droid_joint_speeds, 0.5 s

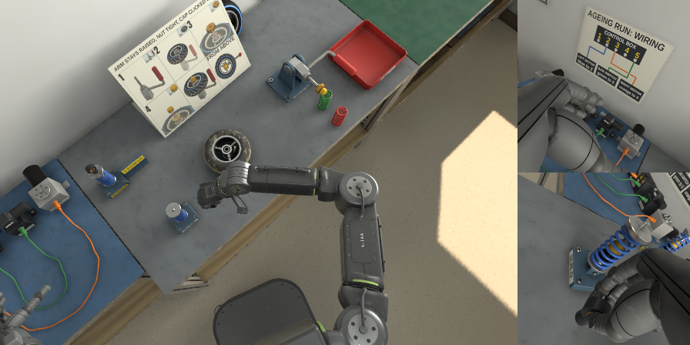R joints 76 35 -87 96 89 -50 -19, 508 -24 97, 0 0 -100, 24 97 0, 7, tips 13 28 104, 20 48 105, 5 48 105, -8 34 48, -18 34 44. L joints 48 116 -19 142 68 -67 142, 415 369 418, 79 -29 -54, -32 -95 5, 81, tips 13 10 103, 18 -89 104, 3 -89 105, -11 -90 102, -24 -88 86. Torso joints 704. Base. Camera 247 -73 1125, 27 -11 -96, -41 -91 -1

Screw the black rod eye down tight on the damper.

[0.29, -0.46, 0.21, -0.51, 0.55, -0.55, -0.65, 1.00, 0.000, 0.000, 0.000, 0.000, 0.000, 0.000, 0.000, 0.000, 0.000, -0.002, 0.002, -0.001, -0.001, 0.002, -0.002, 0.00, 0.00, 0.01, -0.01, 0.01, 0.00, -0.01, 0.00, 0.000, 0.000, 0.000, 0.000, 0.000, 0.000, 0.000, 0.000, 0.000, 0.000, 0.000, 0.000, 0.000, 0.000, 0.000, -0.002, 0.000, 0.000, 0.000]
